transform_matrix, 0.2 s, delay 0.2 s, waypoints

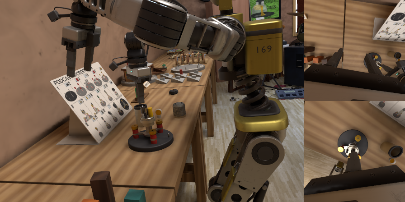R 352 108 985, 4 3 -100, 65 -76 0, 0. L 446 320 1147, 33 -5 -94, -14 -99 0, 67. Base. Camera 29 1023 1256, 28 -92 -28, -96 -26 -13
right matrix: 0.758 0.651 0.039 0.352 0.650 -0.759 0.032 0.108 0.051 0.001 -0.999 0.985; gripper: 0.000
left matrix: 0.933 -0.140 0.333 0.446 -0.131 -0.990 -0.049 0.320 0.336 0.002 -0.942 1.147; gripper: 0.067
base: 0.000 0.000 0.000

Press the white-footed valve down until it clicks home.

right matrix: 0.760 0.650 0.002 0.353 0.650 -0.760 0.004 0.107 0.004 -0.002 -1.000 0.983
left matrix: 0.932 -0.140 0.333 0.446 -0.131 -0.990 -0.049 0.321 0.337 0.002 -0.942 1.147
